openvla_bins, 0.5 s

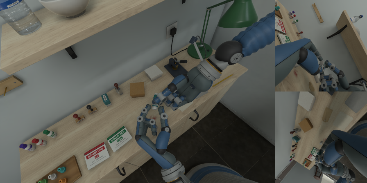R 88 46 561, -86 52 -5, 18 38 91, 6, tips 26 52 197, 29 95 200, 11 72 101, -19 69 90. L 72 83 549, 18 -92 35, 97 10 -23, 13, tips 25 -48 198, 29 -103 200, 11 -70 113, -19 -67 100. Camera 1485, -14 -54 -83

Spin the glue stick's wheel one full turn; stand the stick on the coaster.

128 128 128 128 128 128 0 128 128 128 128 128 128 128 128 128 128 128 128 128 128 128 128 128 128 3 129 122 128 128 133 128 128 128 131 128 129 131
